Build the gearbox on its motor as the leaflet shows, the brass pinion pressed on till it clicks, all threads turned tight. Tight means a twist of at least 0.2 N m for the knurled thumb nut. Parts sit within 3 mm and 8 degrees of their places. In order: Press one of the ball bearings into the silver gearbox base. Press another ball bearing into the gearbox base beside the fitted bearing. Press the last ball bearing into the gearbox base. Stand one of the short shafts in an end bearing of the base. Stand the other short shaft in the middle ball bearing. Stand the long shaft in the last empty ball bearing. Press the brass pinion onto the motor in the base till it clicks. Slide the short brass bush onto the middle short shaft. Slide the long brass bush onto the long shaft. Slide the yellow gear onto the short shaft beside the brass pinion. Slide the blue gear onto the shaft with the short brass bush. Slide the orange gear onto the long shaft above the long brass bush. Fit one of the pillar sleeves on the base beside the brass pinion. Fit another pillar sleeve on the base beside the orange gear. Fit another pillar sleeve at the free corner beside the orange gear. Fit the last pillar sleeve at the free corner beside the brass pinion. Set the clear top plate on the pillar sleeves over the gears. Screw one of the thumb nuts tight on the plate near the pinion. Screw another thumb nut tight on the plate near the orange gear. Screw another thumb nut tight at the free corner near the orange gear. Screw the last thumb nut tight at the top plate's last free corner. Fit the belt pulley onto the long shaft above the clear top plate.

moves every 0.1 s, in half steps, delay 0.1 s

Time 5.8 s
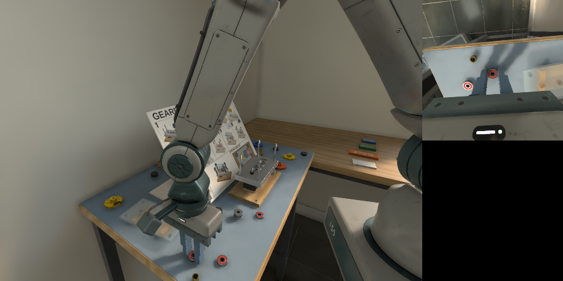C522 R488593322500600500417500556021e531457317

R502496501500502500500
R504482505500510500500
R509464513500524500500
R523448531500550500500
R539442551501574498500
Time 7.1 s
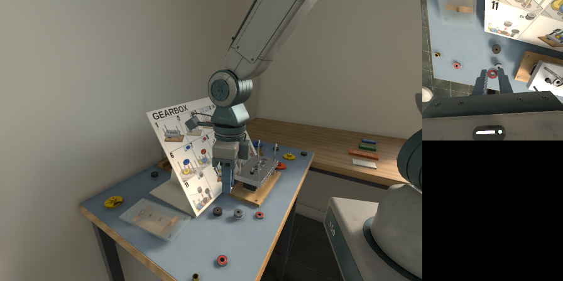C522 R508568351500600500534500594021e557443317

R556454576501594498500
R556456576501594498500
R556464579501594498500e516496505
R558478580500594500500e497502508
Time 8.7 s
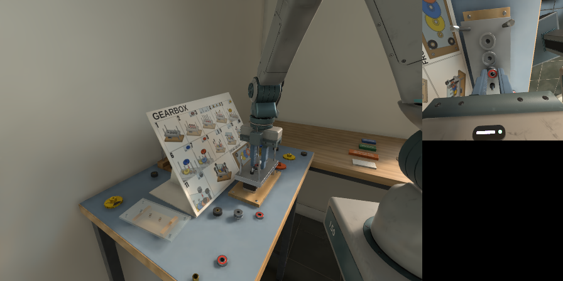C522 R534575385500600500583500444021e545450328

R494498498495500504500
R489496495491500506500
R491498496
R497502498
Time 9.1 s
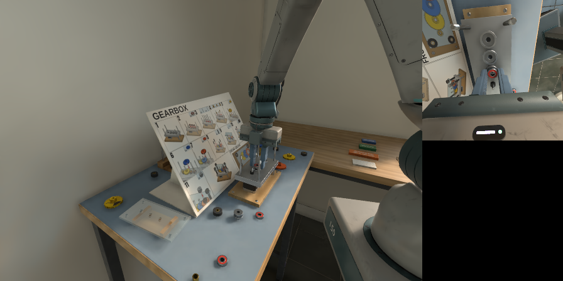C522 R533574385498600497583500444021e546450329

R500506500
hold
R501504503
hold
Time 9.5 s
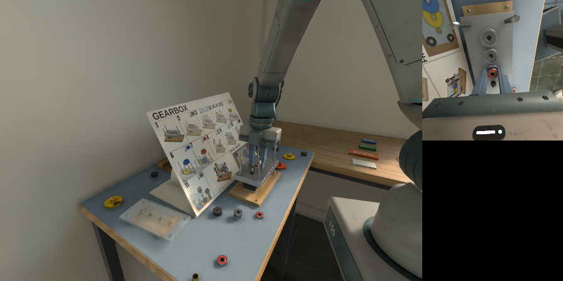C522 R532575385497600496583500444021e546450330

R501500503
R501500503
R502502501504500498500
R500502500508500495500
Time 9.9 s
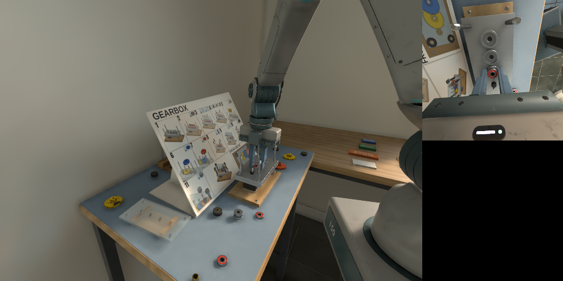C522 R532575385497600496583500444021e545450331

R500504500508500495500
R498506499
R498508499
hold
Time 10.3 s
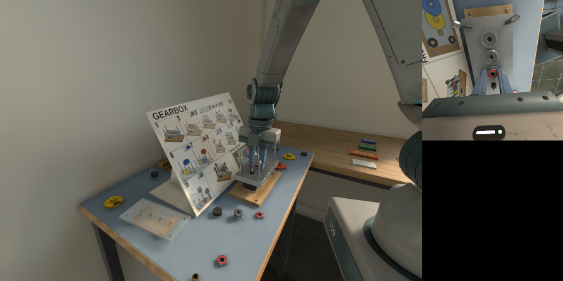C522 R532576385500600500583500444021e544450329

hold
R500504500
R500500500500500500510
R500500500500500500508
hold
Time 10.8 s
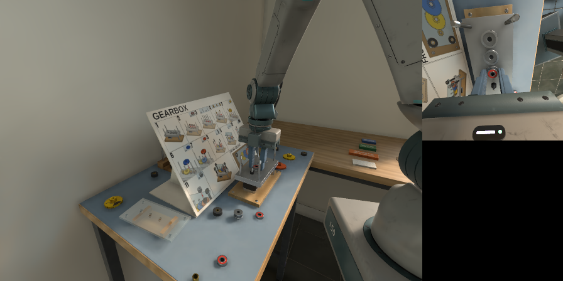C522 R532575385500600501583500444030e545450328

hold
R500498500
R501490498
R499484497
R499488497
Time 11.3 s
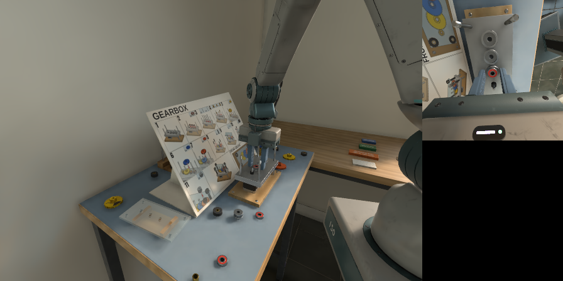C522 R532574385500600501583500444029e545450328

R500496500498500499483
R499500502
R499502502500500500500
R500506500
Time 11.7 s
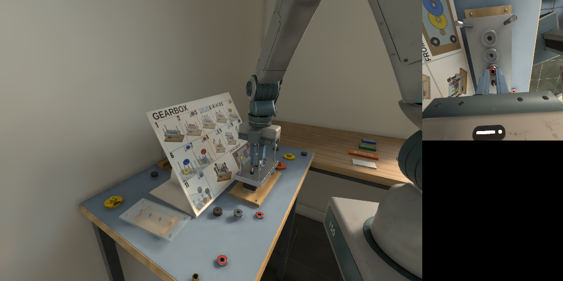C522 R532573385500600500583500444012e546450327

R501508498
R500510500
R500512500
R500514500
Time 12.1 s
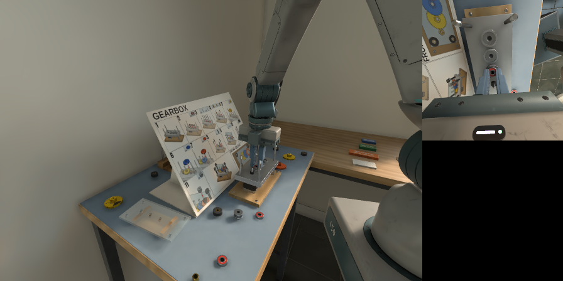C522 R532574385500600500583500444012e545450328

R500518500
R500520500
R500522500
R500522500
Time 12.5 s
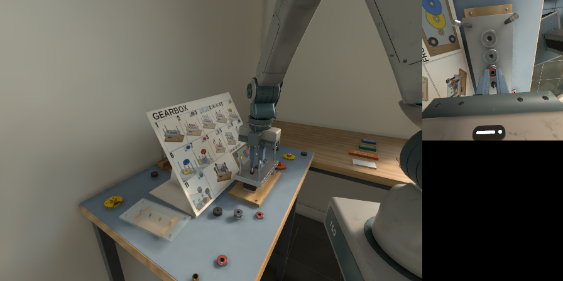C522 R532575385500600500583501444012e545450328

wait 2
R500512500
R500502500
R500496500
R500490500
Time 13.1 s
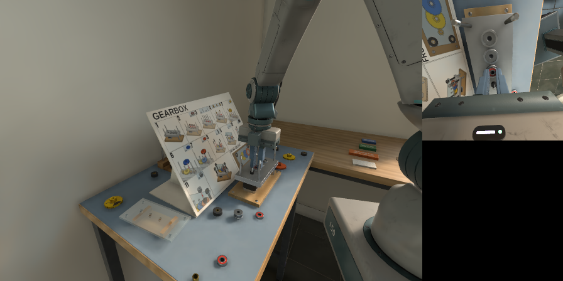C522 R532575385500600500583500444012e545450328

hold
hold
hold
R500498500
R500490500e498490499
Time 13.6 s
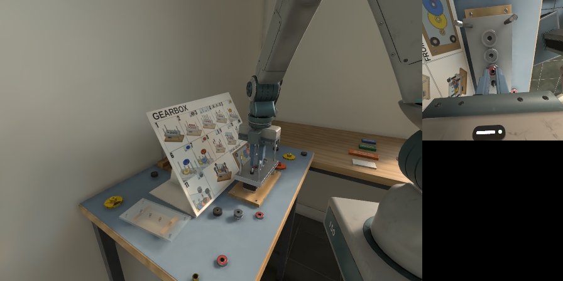C522 R532574385500600500583500444012e546450327

R500474500e498476499
R500458500e499460497
R500448500e504452498
R500448500e504450498
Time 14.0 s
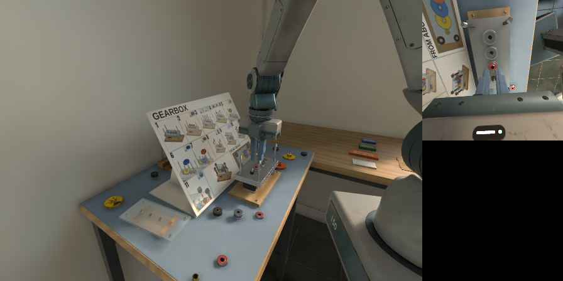C522 R532567385500600500583500444012e546445327

R500454500e500454500
R500466500e492460505
hold
hold
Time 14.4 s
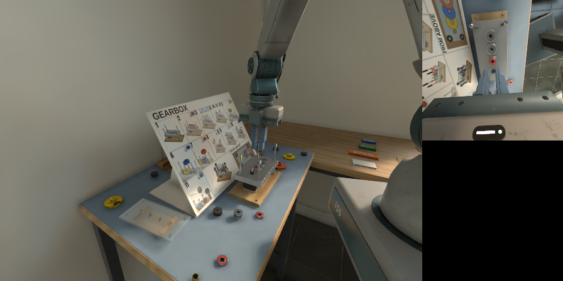C522 R532559385500600500583500444012e546436327

hold
hold
hold
R497484493
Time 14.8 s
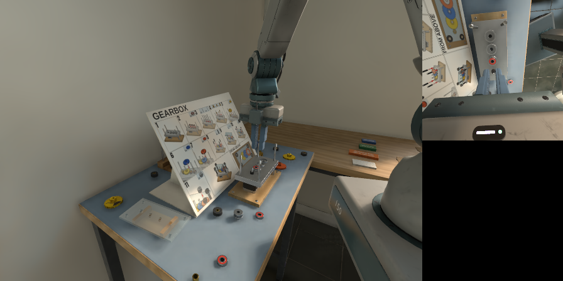C522 R532559385500600500583500444012e545435327

R491470480500500500528
R481474452
R469490426
R460510410
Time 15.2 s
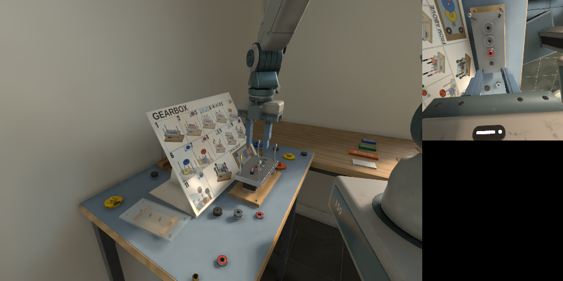C522 R530555378500600500583500444040e549432323

R461524406
R461534406
R460536408
R460538408
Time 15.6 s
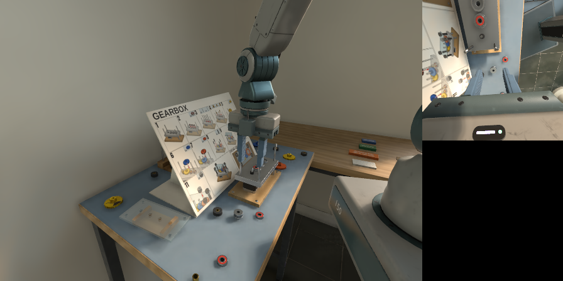C522 R521560359500600501583500444040e550431314

R461538409
R461540409
R461542409
R462546411
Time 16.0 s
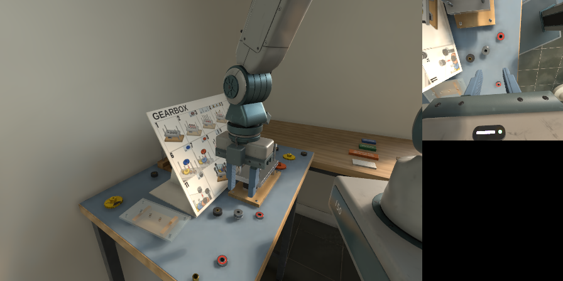C522 R513568340500600501583500444040e544434307

R463550417
R467558426
R473562438
R484552461
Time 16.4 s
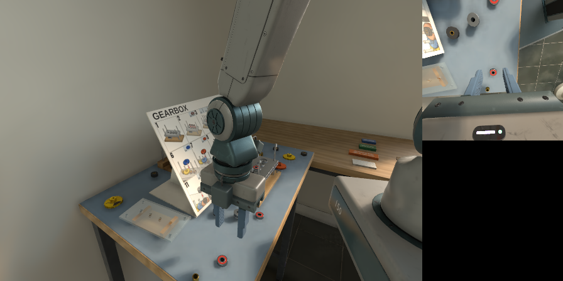C522 R506579324500600500583500444040e535440299

R493538481
R496522495
R498510499500500500500
R498502499
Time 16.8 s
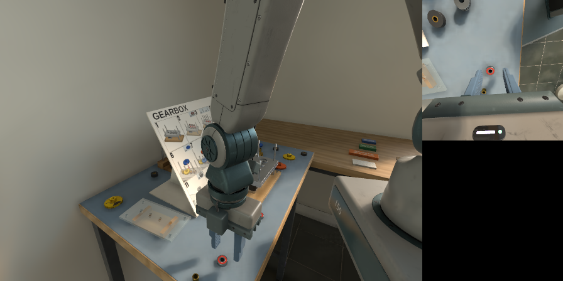C522 R504586320500600500583500444040e528445300

hold
hold
hold
R494510498
R488520497
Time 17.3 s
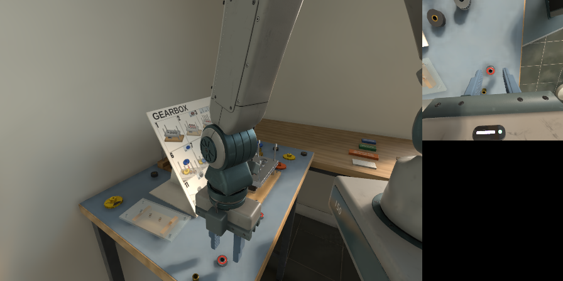C522 R504586320500600500583500444040e528445300

R489526498
R494524498
R497516501
R500510500
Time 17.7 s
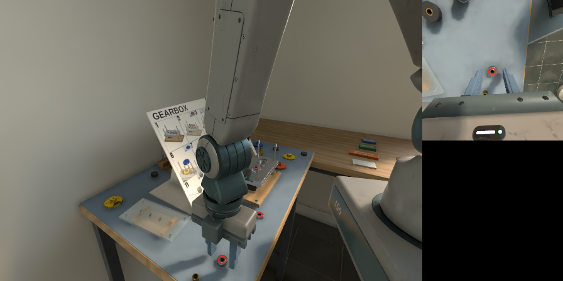C522 R503591319500600500583500444040e523449301

R500506500
hold
hold
hold
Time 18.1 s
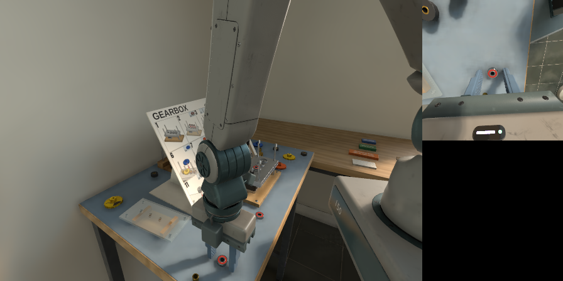C522 R502593319500600500583500444040e522450303

R500500500500500500460
hold
hold
hold
R501488503
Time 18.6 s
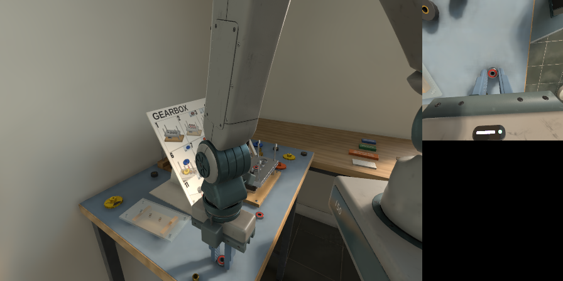C522 R502593319500600500583500444021e522450303

R502470504
R507448514
R516430531
R526422552
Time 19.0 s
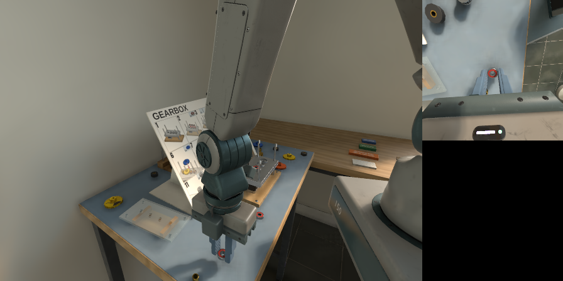C522 R503587320500600500583500444021e527446300

R534426569
R539436580
R541446588
R544454590
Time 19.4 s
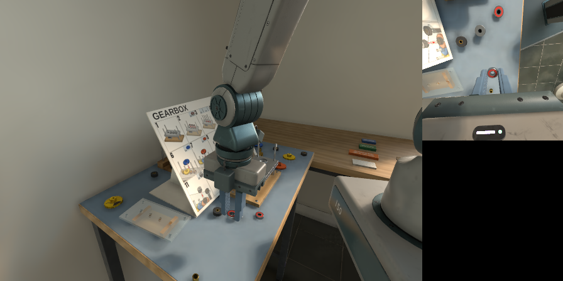C522 R509572333500600500583500444021e540437303

R545458593
R545458593
R542458594
R543458592
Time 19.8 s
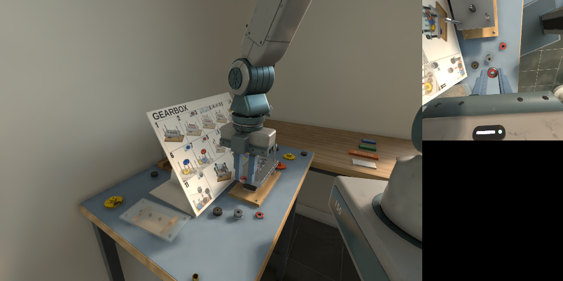C522 R518563352500600500583500444021e548432311

R544458595500500500500
R546464596
R544474597
R545500593
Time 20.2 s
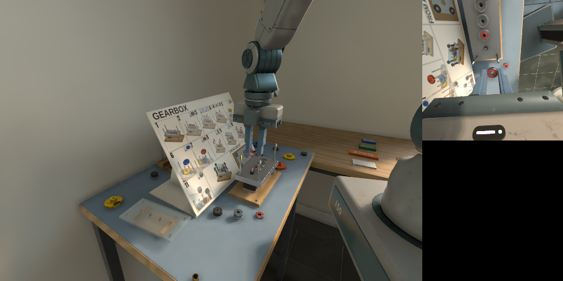C522 R527554371500600500583500444021e552430318

R540532585
R532564568
R520584543
R510580521
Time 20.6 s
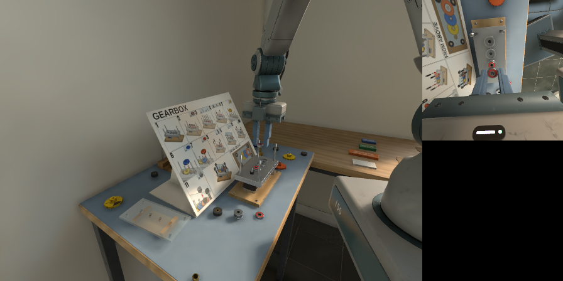C522 R535559389500600500583500444021e546436331

R505560508
R502534501e482520521
R500518500
hold
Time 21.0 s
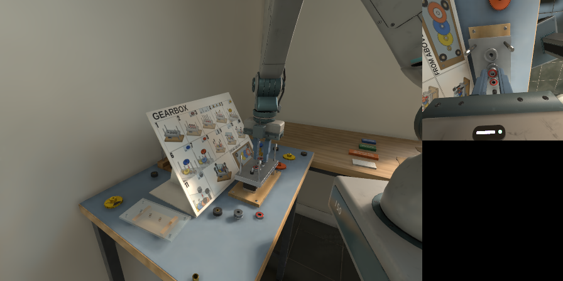C522 R537572392500600500583500444021e539442340

hold
hold
R499504497495500504500
R498510496491500506500
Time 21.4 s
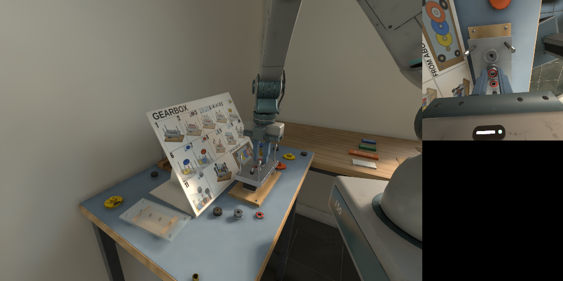C522 R537573392500600500583500444021e539443341

R498510499
hold
R500502500
hold
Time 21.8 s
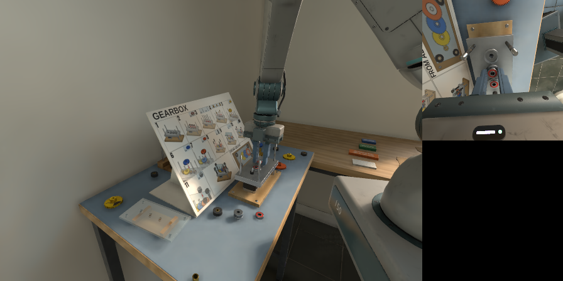C522 R536575391497600496583500444021e540444344

R503502502
hold
R502502501504500498500
R500502500508500495500
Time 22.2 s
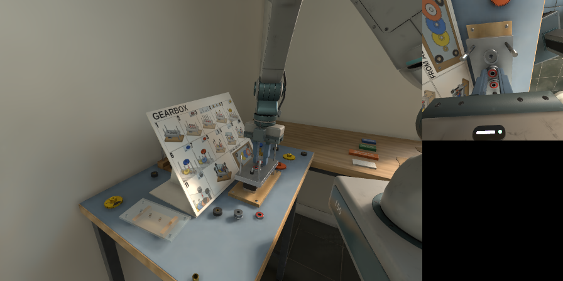C522 R537575391497600496583500444021e540444344

R500504500508500495500
R500508500
hold
hold
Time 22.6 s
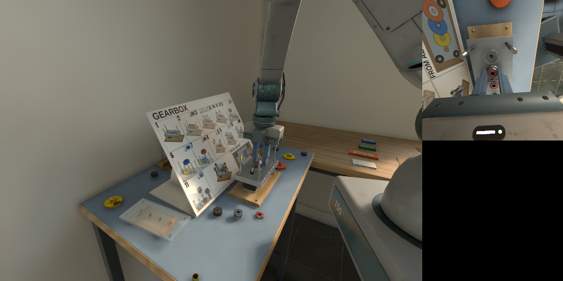C522 R537575391500600500583501444021e538444342

hold
R500504500
R500500500498500499510
R500500500498500499508
hold
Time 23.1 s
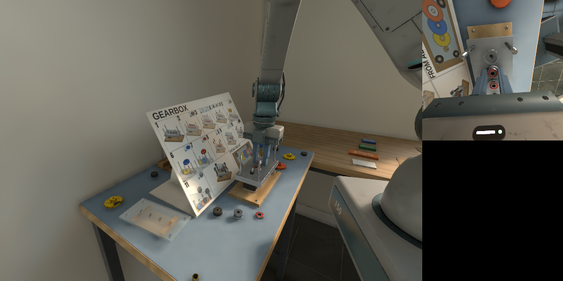C522 R537575391500600500583500444030e538444342

hold
R500498500
R500492500
R500486500
R500488500
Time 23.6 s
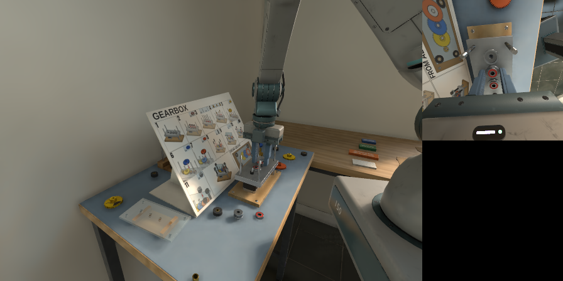C522 R537575391500600500583500444029e538444342

R500494500500500500483
R498500499
R498502499
R500506500
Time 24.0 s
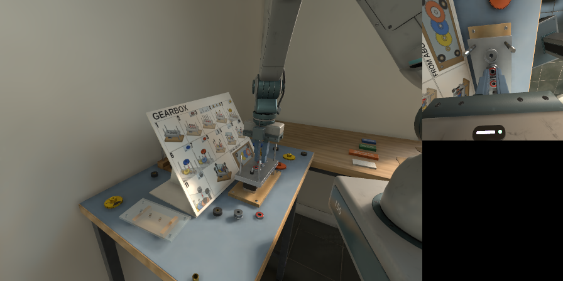C522 R537573391500600500583500444012e539443341

R500508500
R500510500
R500512500
R500514500
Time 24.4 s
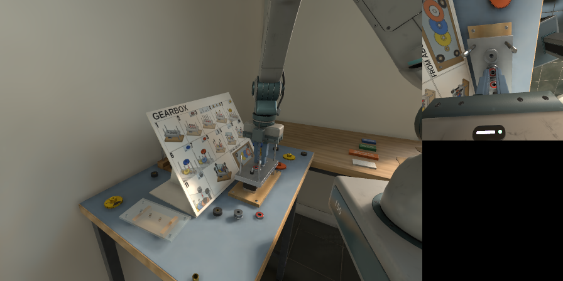C522 R537574391500600500583500444012e538443342

R500516500
R500518500
R500520500
R500522500
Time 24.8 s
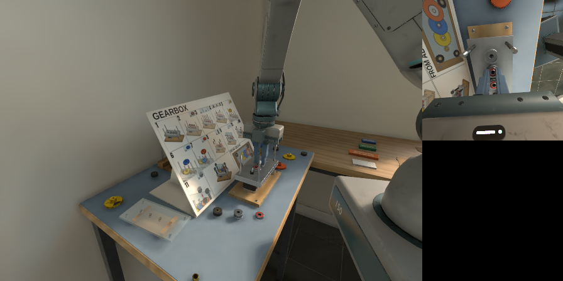C522 R537575391500600500583500444012e538444342

hold
R500522500500500500500
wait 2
R500512500
R501502498
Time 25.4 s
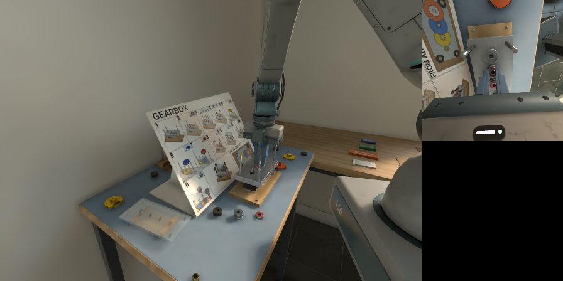C522 R537575391500600500583500444012e538444342

R500486493
R497468482501502498528
R494452458504502498500
R491442437505504496500
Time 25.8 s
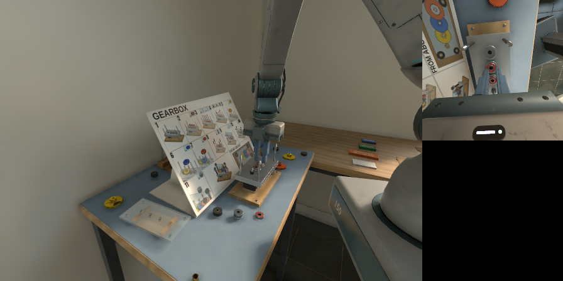C522 R536571389501600501583500444029e539442339

R489438421505506496500
R487442416506506494500
R486450410506506494500
R487464406504506493500
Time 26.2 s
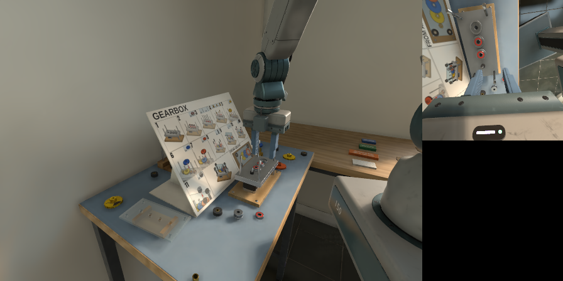C522 R534559373504600505581500441040e547433320

R488504411504506493500
R488546423506506494500
R490580446506508494500
R494594465505506496500
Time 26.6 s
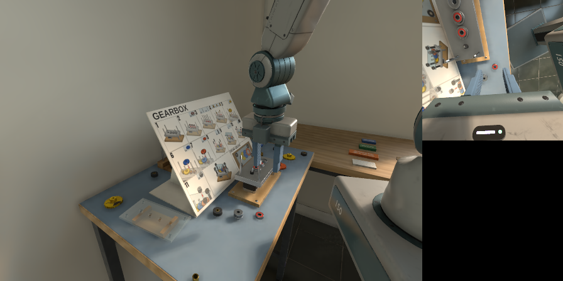C522 R531562356508599509578500437040e551431307

R501600484505506496500
R502592494505506496500
R500570496504504498500
R499546497503502499500
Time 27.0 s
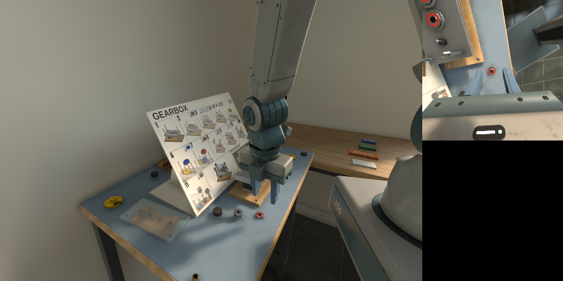C522 R531581353512599512575499434040e532441311

R500524500
R499510502
R499502502
R500500500
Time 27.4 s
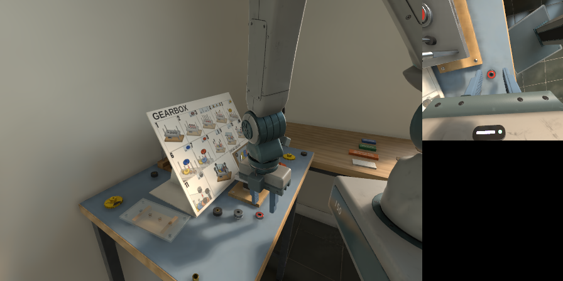C522 R531586353512598513575500433040e527445316

hold
hold
R492510497
R488520497
R488526497
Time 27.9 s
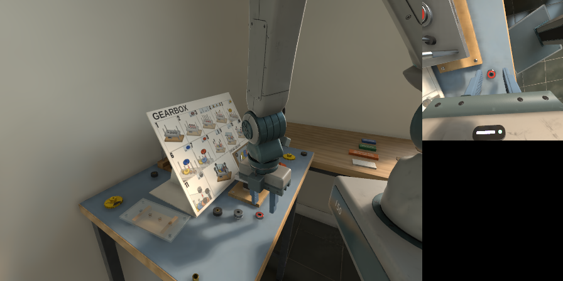C522 R531586352512598513575500433040e527445317

R495526497
R498520499
R500514500
hold
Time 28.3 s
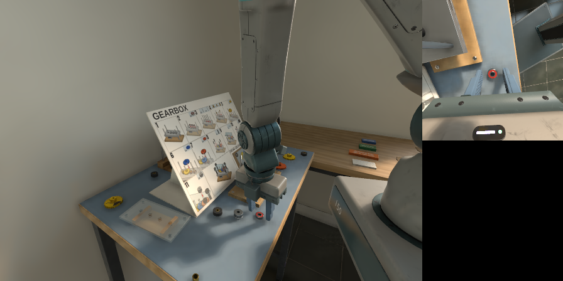C522 R529591352512598513575500433040e524449321

R500502500
hold
R500500500500500500460
hold
